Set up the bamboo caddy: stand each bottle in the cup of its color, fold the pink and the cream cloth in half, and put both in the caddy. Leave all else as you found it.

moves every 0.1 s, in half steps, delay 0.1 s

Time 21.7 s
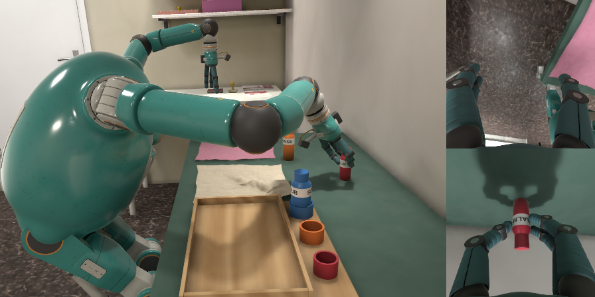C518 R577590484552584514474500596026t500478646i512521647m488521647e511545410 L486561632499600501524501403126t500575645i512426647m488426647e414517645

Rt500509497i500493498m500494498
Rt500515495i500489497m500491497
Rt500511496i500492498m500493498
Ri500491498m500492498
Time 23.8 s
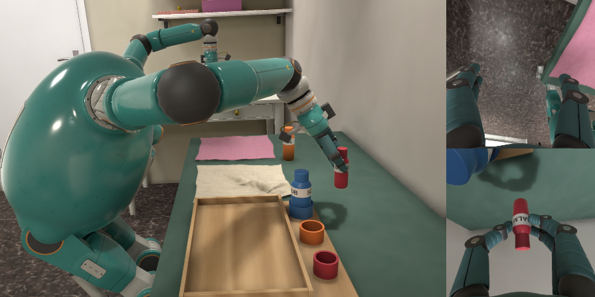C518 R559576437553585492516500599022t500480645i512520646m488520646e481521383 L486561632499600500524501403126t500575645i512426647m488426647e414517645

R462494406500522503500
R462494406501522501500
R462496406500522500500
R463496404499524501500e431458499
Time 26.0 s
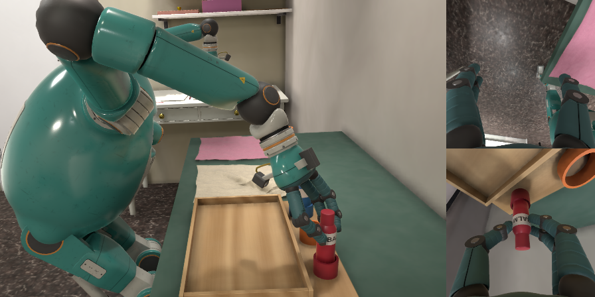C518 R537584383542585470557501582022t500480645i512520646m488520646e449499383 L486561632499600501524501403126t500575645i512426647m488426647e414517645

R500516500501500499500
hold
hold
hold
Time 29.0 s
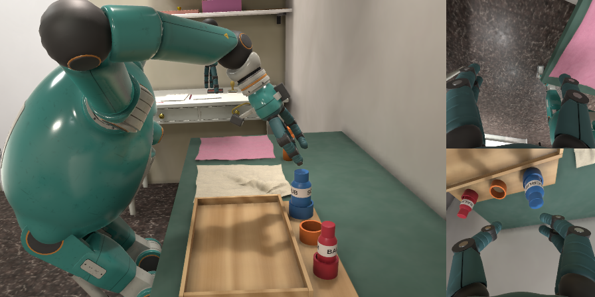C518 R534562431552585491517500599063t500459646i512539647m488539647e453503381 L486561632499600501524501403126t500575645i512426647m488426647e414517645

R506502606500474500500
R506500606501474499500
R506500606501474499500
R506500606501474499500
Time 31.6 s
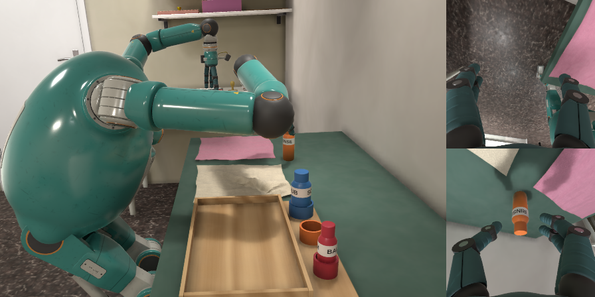C518 R541579525544584531443500582059t500461646i512537647m488537647e521547433 L486561632499600501524501403126t500575645i512426647m488426647e414517645

R521544516t500505500i500495500m500495500
R518538513t500505500i500495500m500495500
R513526509t500505500i500495500m500495500
R507512504t500506500i500494500m500495500
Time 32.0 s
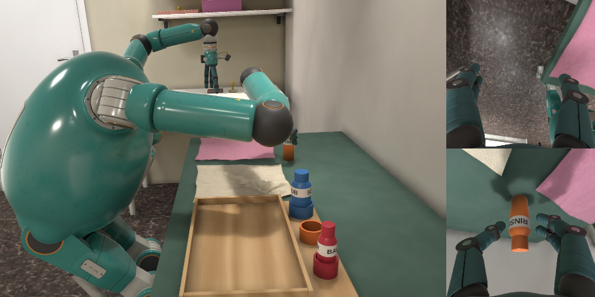C518 R545588528544584531443500582047t500467646i512532647m488532647e521551435 L486561632499600501524501403126t500575645i512426647m488426647e414517645

R501504501t500506500i500494500m500495500
Rt500506500i500494500m500495500
Rt500506500i500494500m500495500
Rt500506500i500494500m500495500
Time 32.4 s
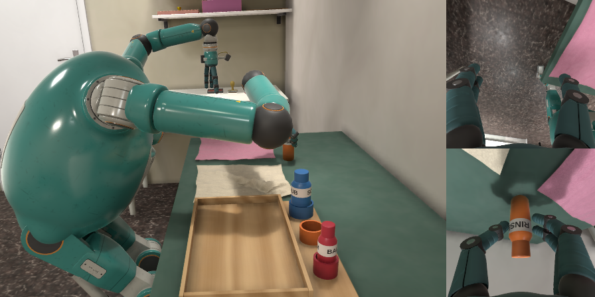C518 R545589528545584531443500582034t500474646i512525647m488526647e521552435 L486561632499600501524501403126t500575645i512426647m488426647e414517645

R500500500t500501500i500499500m500495500
Rt500504498i500497499m500497499
Rt500511496i500492497m500494497
Rt500517494i500488496m500490496
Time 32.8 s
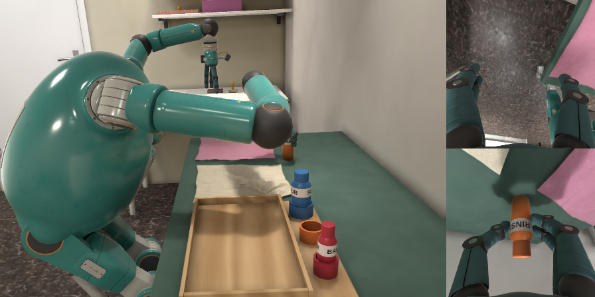C518 R545589528544584531443500582031t500476646i512523647m488524647e521552435 L486561632499600501524501403126t500575645i512426647m488426647e414517645

Ri500488496m500489496
Rm500489497
hold
hold
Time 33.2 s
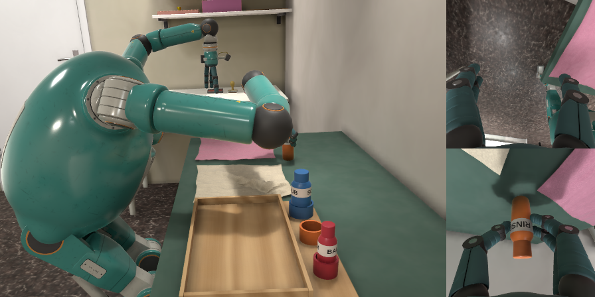C518 R545589528545584531443500582029t500477645i512523646m488523646e521552435 L486561632499600501524501403126t500575645i512426647m488426647e414517645

R500476494
R499452489500502500500
R499430483500504500500
R499418480500506500500
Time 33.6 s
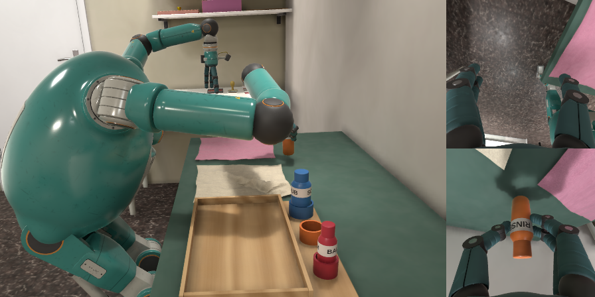C518 R545580526545584530444500583029t500477645i512523646m488523646e521547434 L486561632499600501524501403126t500575645i512426647m488426647e414517645

R499410477500508500500
R499410477500508500500
R500410473500508500500e498446490
R498414466500508500500e495448485
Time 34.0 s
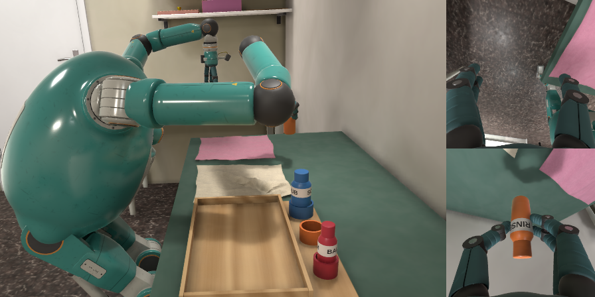C518 R545561520547584528449500586029t500477645i512523646m488523646e521536433 L486562632499600501524501403126t500575645i512426647m488426647e414517645

R496424448499510501500e489454468
R495438428499512501500
R494462411500514500500
R494486397500516500500
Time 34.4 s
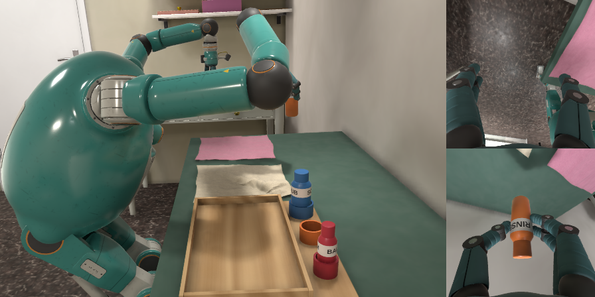C518 R544547505548584524456500590029t500477645i512523646m488523646e517528422 L486561632499600500524501403126t500575645i512426647m488426647e414517645

R492496390499518501500
R492498390499516501500
R492500393499516501500
R492500390499518501500
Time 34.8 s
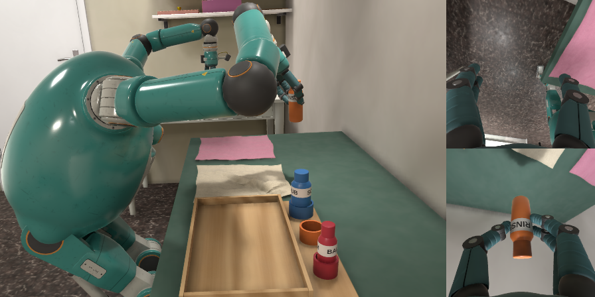C518 R543547481551585517468500595029t500477645i512523646m488523646e505526402 L486561632499600500524500403126t500575645i512426647m488426647e414517645

R492500390499516501500
R492500390499516501500
R492500390499518501500
R492498390499518501500
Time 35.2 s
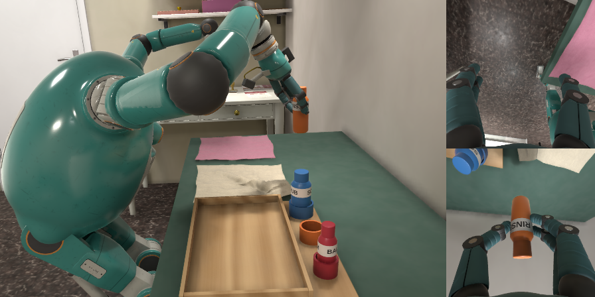C518 R541547454552585510482500598029t500477645i512523646m488523646e482518385 L486561632499600500524501403126t500575645i512426647m488426647e414517645

R492498390500516500500e356422469
R492498390501516501500e366434487
R492500390501516501500e387452497
R492506393499516501500e408466503
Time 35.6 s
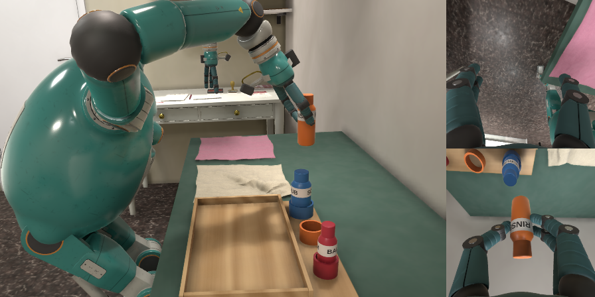C518 R540547433552585505492499600029t500477645i512523646m488523646e453504381 L486561632499600500524501403126t500575645i512426647m488426647e414517645

R492524401499516501500e427478506
R493546415499516501500e446488505
R494566438500512500500
R496578456500510500500
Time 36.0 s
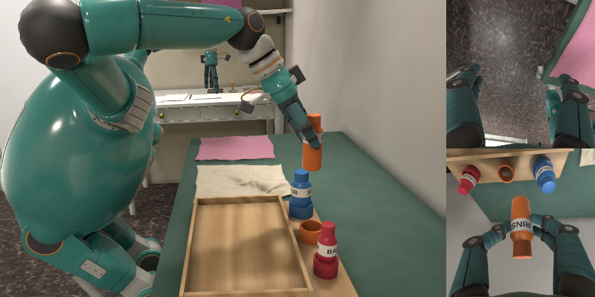C518 R538559413552586499504499600029t500477645i512523646m488523646e441500382 L486561632499600500524501403126t500575645i512426647m488426647e414517645

R496582469499508501500
R496580478499506501500
R498562485500504500500
R498542490
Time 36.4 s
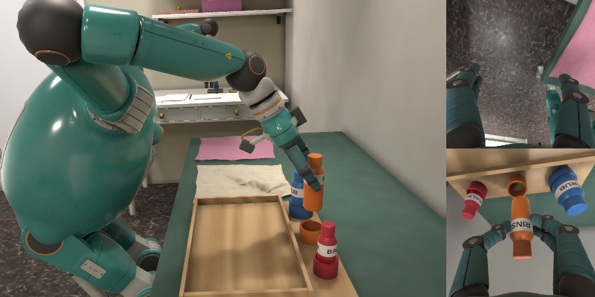C518 R538573409551586496508500600029t500477645i512523646m488523646e442500382 L486561632499600501524501403126t500575645i512426647m488426647e414517645

R498520496500502500500
hold
hold
hold
hold
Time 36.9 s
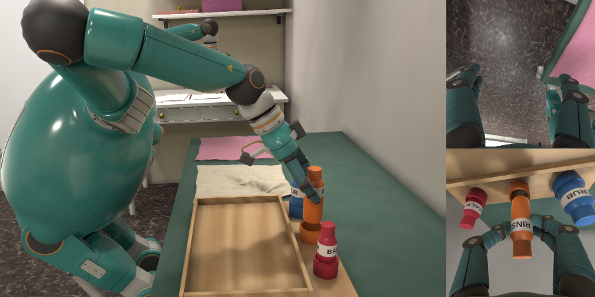C518 R538576408551586496509500600029t500477645i512523646m488523646e443500382 L486561632499600501524501403126t500575645i512426647m488426647e414517645

R497510497
R494522497
R496530499
R499532499
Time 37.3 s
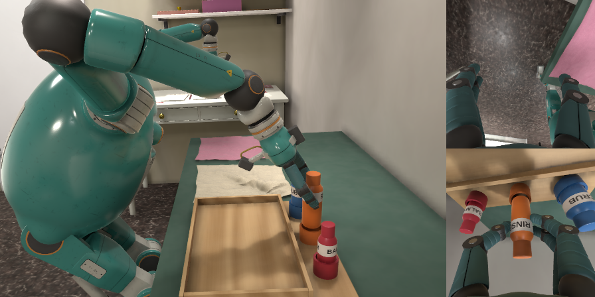C518 R537581408551586496509500600029t500477645i512523646m488523646e444500382 L486561632499600501524501403126t500575645i512426647m488426647e414517645

R499532501
R499526501
R499514501
hold
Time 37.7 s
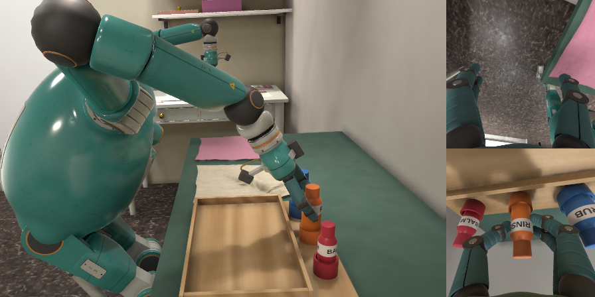C518 R537585408551586496509500600029t500477645i512523646m488523646e446501382 L486561632499600501524501403126t500575645i512426647m488426647e414517645

R500500500
hold
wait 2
R500500500t500508498i500494498m500495499
Rt500499500i500499500m500499500
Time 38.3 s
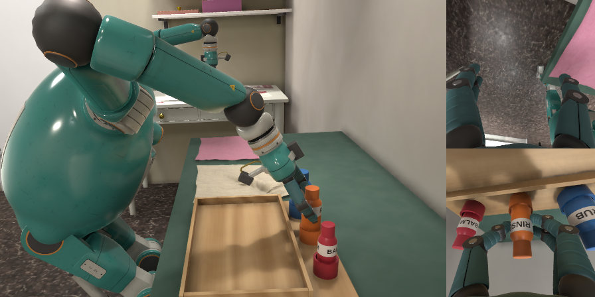C518 R537586408551586496509500600029t500477645i512523646m488523646e446501382 L486561632499600501524501403126t500575645i512426647m488426647e414517645

Rt500498500i500501500m500501500
R500500500t500498500i500503500m500503500
Rt500497500i500504500m500504500
Rt500493500i500508500m500507500
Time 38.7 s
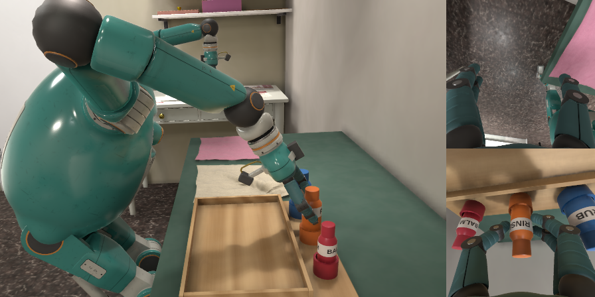C518 R537586408551586496509500600037t500473646i512526647m488527646e447501382 L486561632499600501524501403126t500575645i512426647m488426647e414517645

Rm500506500
Rm500504500
hold
hold
hold
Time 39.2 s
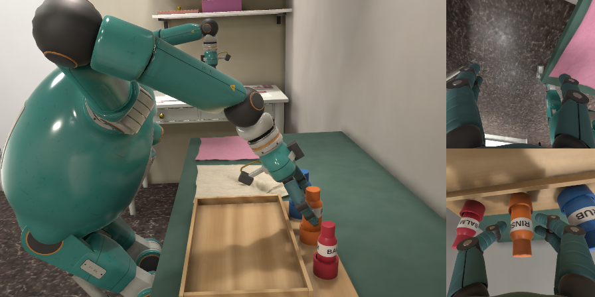C518 R537586408551586496509500600048t500467646i512532647m488532646e446501382 L486561632499600501524501403126t500575645i512426647m488426647e414517645

hold
R494480503499496501500t500492500i500508500m500508500 L500500500500494500500t500492500i500509500m500509500
R487456505496490502500t500489500i500511500m500511500e468492503 L501502499500488500500t500488500i500512500m500512500
R481434509496484502500e456490506 L500502497500482500500t500489500i500511500m500511500
R478422518496478504500e454490506 L500502497500478500500t500491500i500511500m500511500
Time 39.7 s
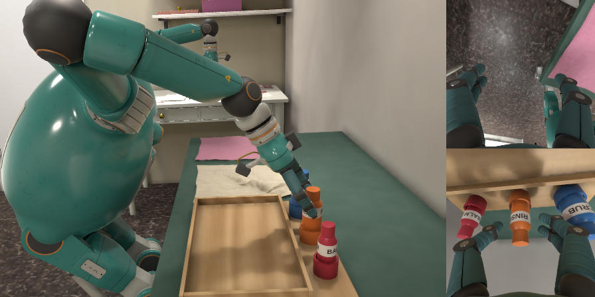C518 R535577409551586497502502600065t500458646i512541647m488540646e441499383 L486562632499600501531501405110t500564646i512437647m488437647e414517645

R479426532493474507500e468496503 L500504497500474500500t500493500i500511500m500511500
R481438548492470509500e489504498 L501504496500472500500t500494500i500511500m500511500
R485456562492466509500e508508494 L501504496500472500500t500494500i500511500m500511500
R486474571492464509500e529510492 L501504496500472500500t500494500i500510500m500510500
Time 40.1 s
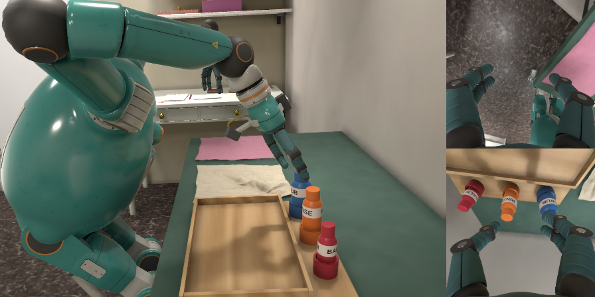C518 R530563421545589504476508597069t500457646i512543647m488542646e437499383 L486563631499600501552501415087t500555646i512452647m488452647e414518645

R490490580490466508500e548514489 L500504497500470500500t500493500i500504500m500504500
R493498582490466508500 L501502499500470500500t500492500i500504500m500504500
R494500584492464509500 L503504497500470500500i500500499m500500499
R494500584492466509500 L501504496500472500500t500498500i500506500m500506500
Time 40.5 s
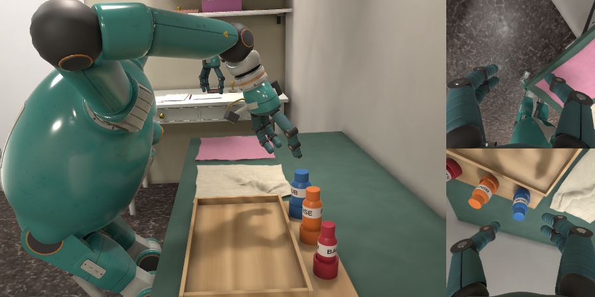C518 R528562437539592508454512588069t500456646i512543647m488542646e450503381 L486563631499600501568501427075t500548646i512456647m488456647e414518645

R494500584493466507500 L501502496500472500500i500501500m500501500
R494500584492466506500 L501502496499472499500t500497499
R496500585490466508500 L501504496499472499500t500495500i500504500m500504500
R496500585492466509500 L500504497500470500500t500487499i500510499m500510499
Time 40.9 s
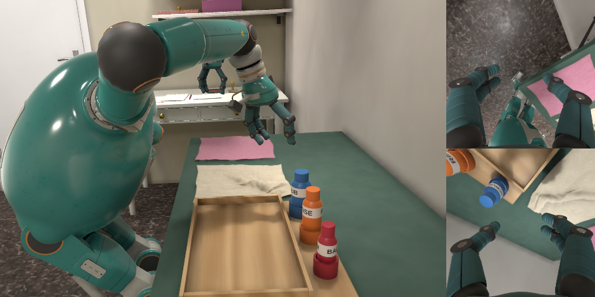C518 R526562458530595511430514570069t500456646i512543647m488542646e474515382 L486564629500600500584500446068t500544646i512459647m488459647e414518645

R494500584492466509500e623564552 L501504499500470500500t500499500i500499500m500499500
R493500585490464508500 L500504497500472500500
R493500585490464508500 L500504497499472501500
R494502587492466509500 L501504496499472501500
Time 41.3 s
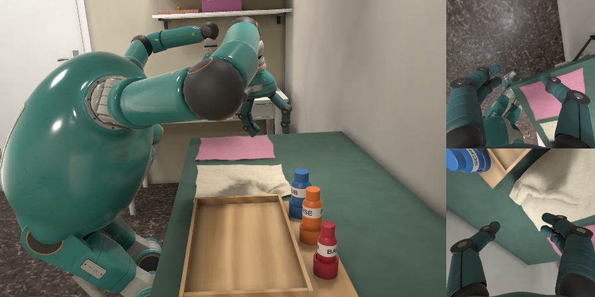C518 R524562474522597511415513550069t500456646i512543647m488542646e500527396 L486565629499600500593501463068t500543646i512458647m488458647e415518645

R494502587492466509500 L501504496500472500500
R493500585493466507500e562504589 L501502496500470500500
R493500585492466506500e548480584 L500502497500470500500
R493500585492466506500e541470583 L500504497500472500500
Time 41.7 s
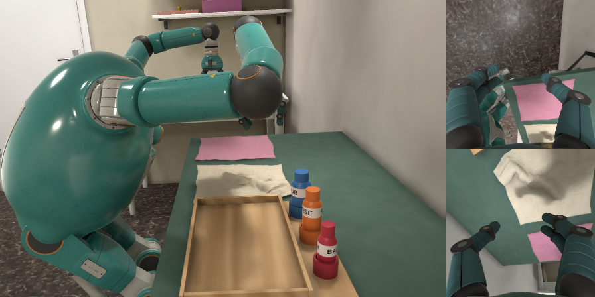C518 R522562493513599509404511526069t500456646i512543647m488542646e514528416 L487565628499600500599501484069t500544646i512457647m488457647e415518645

R493500585492464509500e535480589 L500504497500472500500
R493500585492464509500e531484591 L501504496499472499500
R493500585493466507500e524480589 L503502497499472499500
R494502584493466507500e518484590 L500504497500472500500
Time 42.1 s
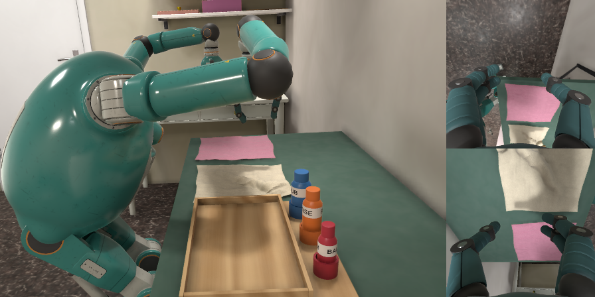C518 R520562511505600505400505499069t500456646i512543647m488542646e521524436 L487566627500600500600500506069t500544646i512457647m488457647e415518645

R495506577493468507500e508480583 L500502497500476500500e499498499
R495512565493472505500e503482571 L501502499500482500500
R495518544496480504500 L501500499500486500500
R498524523497488503500 L500502497500488500500
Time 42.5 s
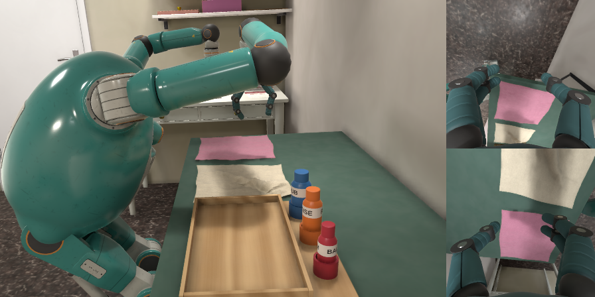C518 R519564525500600500402500478069t500456646i512543647m488542646e522521451 L487566627500600500598500521069t500544646i512457647m488457647e415518645

R499520507
R500506503
R500500500
hold
B500499499
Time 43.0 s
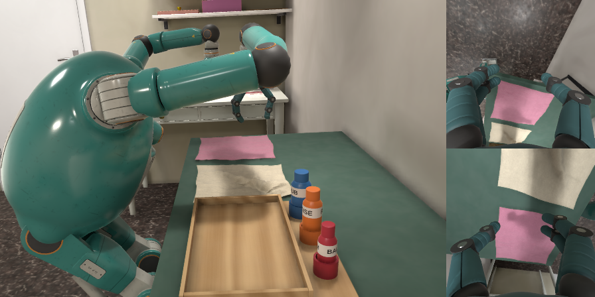C518 R519567526499600500403499476069t500456646i512543647m488542646e523522452 L487567627500600500597500523069t500544646i512457647m488457647e415518645

B496495490
B489488474
B482480458
B477475447
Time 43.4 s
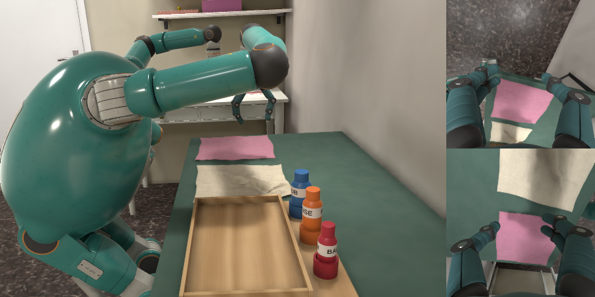C518 R518567517499600499402499482069t500456646i512543647m488542646e516522439 L491567619500600499598500518069t500544646i512457647m488457647e422518639

B475473444
B477475448
B482480458
B489488474
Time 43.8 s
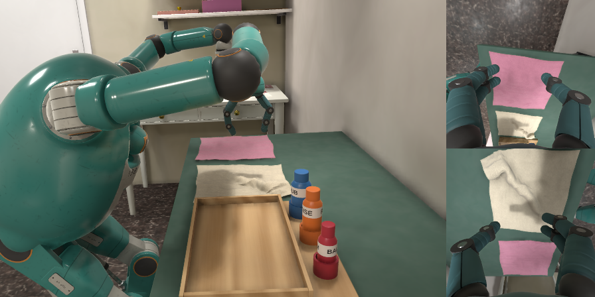C518 R510567485500600500400500498069t500456646i512543647m488542646e497522410 L500567590500600500600500502069t500544646i512457647m488457647e435518622

hold
hold
hold
hold
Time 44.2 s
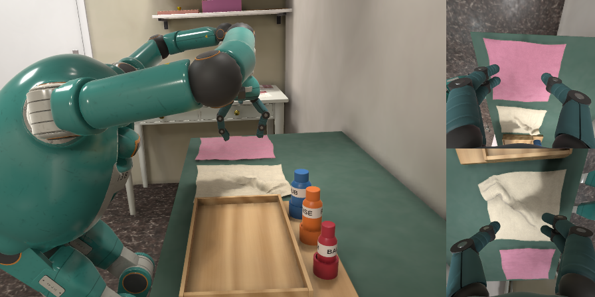C518 R509567481499600500400499500069t500456646i512543647m488542646e495522408 L502567586500600500600500499069t500544646i512457647m488457647e436518621

hold
hold
L501500501
hold
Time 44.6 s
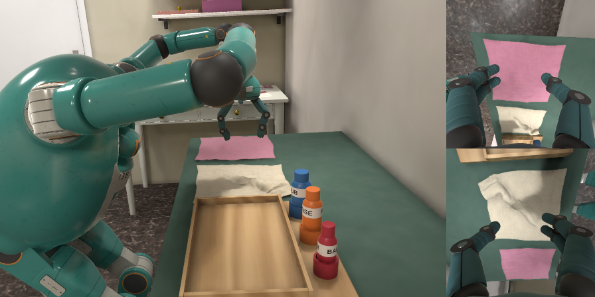C518 R509567481499600500400499500069t500456646i512543647m488542646e495522408 L502567586500600500600500500069t500544646i512457647m488457647e436518621

hold
Rt500502500i500498500m500498500
R505512513500500503500t500503500
R511526526500500506500t500501500
